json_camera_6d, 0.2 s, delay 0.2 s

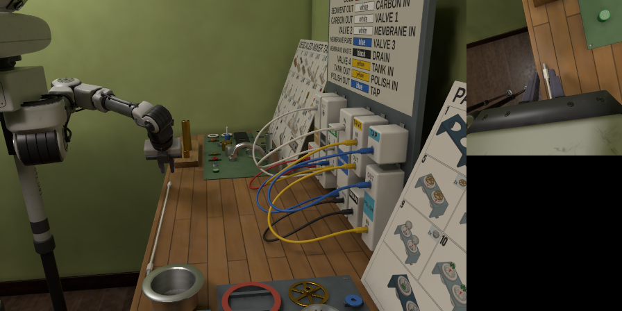R -217 43 1295, 0 67 75, 100 -6 5, 20. Base. Camera 505, -4 -95 -31
{"arm": {"position": [-0.217, 0.043, 1.295], "rotation": [-0.075, -0.744, 0.664, 0.997, -0.058, 0.047], "gripper": 0.020}, "base": [0.000, 0.000, 0.000]}

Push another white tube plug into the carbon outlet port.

{"arm": {"position": [-0.217, 0.055, 1.300], "rotation": [-0.074, -0.743, 0.665, 0.997, -0.057, 0.047], "gripper": 0.020}, "base": [0.000, 0.000, 0.000]}
